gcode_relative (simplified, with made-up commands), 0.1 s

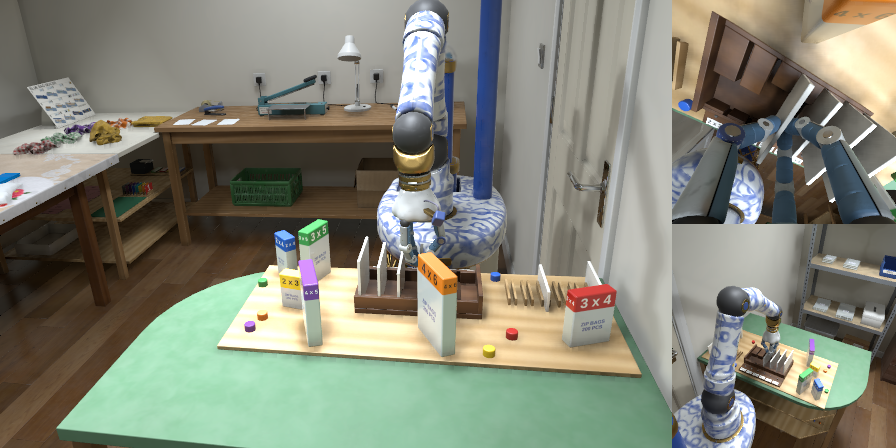R 464 0 104, -1 4 -100, -1 -100 -4, 2, tips 0 -12 147, 6 4 146, -6 4 146. Base. Camera 1473 51 596, -91 -19 -38, -18 98 -5

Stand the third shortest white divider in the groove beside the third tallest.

G91 G1 X-0.6 Y0.0 Z-2.7 A0.0 B-0.4 C0.0 S0.0
